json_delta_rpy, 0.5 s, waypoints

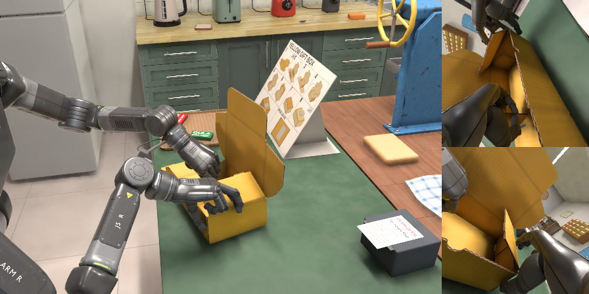R 501 -69 80, 41 -15 -90, 91 3 41, 77, tips 16 2 125, 20 94 125, 6 92 126, -10 40 66, -21 39 60. L 527 139 30, 41 12 -91, -42 91 -7, 0, tips 14 -35 107, 20 -49 107, 6 -46 60, -10 -43 56, -22 -42 51. Base. Camera 331 -808 688, 20 85 -49, 97 -25 -3

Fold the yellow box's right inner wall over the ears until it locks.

{"right": {"position": {"x": -0.3, "y": 20.3, "z": -4.6}, "rotation": {"roll": -0.8, "pitch": 7.4, "yaw": 19.8}, "grip": 0.77, "thumb": {"thumb_x": -1.3, "thumb_y": 1.5, "thumb_z": 0.3}, "index": {"index_x": 8.7, "index_y": -0.6, "index_z": -0.6}, "middle": {"middle_x": 0.0, "middle_y": -0.1, "middle_z": -0.9}, "ring": {"ring_x": 0.0, "ring_y": 0.1, "ring_z": 0.0}, "little": {"little_x": 0.3, "little_y": -0.1, "little_z": 0.0}}, "left": {"position": {"x": -5.6, "y": -1.8, "z": -21.2}, "rotation": {"roll": 0.1, "pitch": 1.3, "yaw": -0.1}, "thumb": {"thumb_x": 6.7, "thumb_y": -24.8, "thumb_z": -16.9}, "index": {"index_x": 4.6, "index_y": 19.6, "index_z": -18.0}, "middle": {"middle_x": 0.2, "middle_y": 1.1, "middle_z": 2.5}, "ring": {"ring_x": -0.3, "ring_y": 0.8, "ring_z": 0.4}, "little": {"little_x": 0.4, "little_y": 0.0, "little_z": 0.0}}, "base": {"forward": 0.0, "left": -0.2, "turn_left": 0.0}}
